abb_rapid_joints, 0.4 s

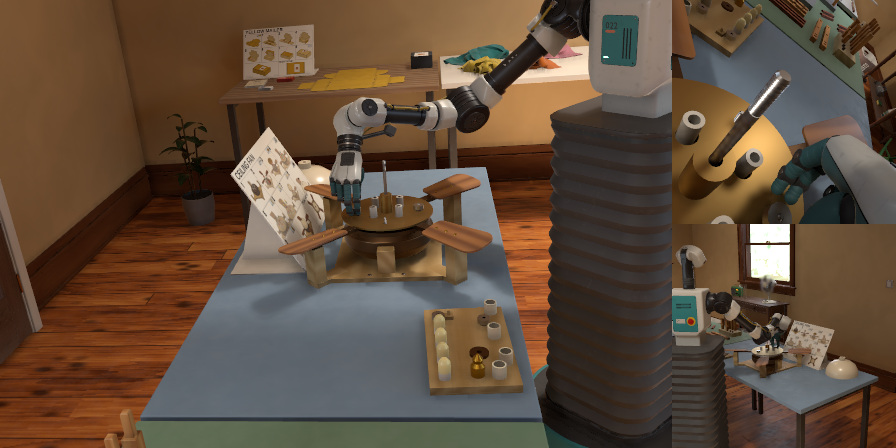R joints 30 34 72 59 -80 -50, 533 -412 891, 0 0 -100, 75 66 0, 35, tips 14 21 125, 24 71 125, 6 70 126, -10 40 66, -21 39 59. Torso joints 400. Base. Camera 1526 899 1524, -53 -76 -38, -79 61 -9
MoveAbsJ [29.8,34.0,72.3,58.6,-80.2,-50.3], vmax, fine, tool0;
g_MoveTo 34.5;
Set_thumb [14.1,20.9,124.5];
Set_index [23.6,70.5,125.5];
Set_middle [5.9,70.3,125.8];
Set_ring [-9.9,40.3,65.9];
Set_little [-21.1,39.4,59.3];
Set_torso [400.0];
Set_base [0.0,0.0,0.0];

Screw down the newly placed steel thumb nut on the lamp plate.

MoveAbsJ [45.7,31.0,48.7,58.3,-93.9,-78.0], vmax, fine, tool0;
g_MoveTo 32.7;
Set_thumb [15.1,22.9,124.5];
Set_index [23.6,70.6,125.4];
Set_middle [5.9,70.2,125.8];
Set_ring [-9.9,40.3,65.2];
Set_little [-21.7,39.5,58.8];
Set_base [-0.2,0.1,0.0];
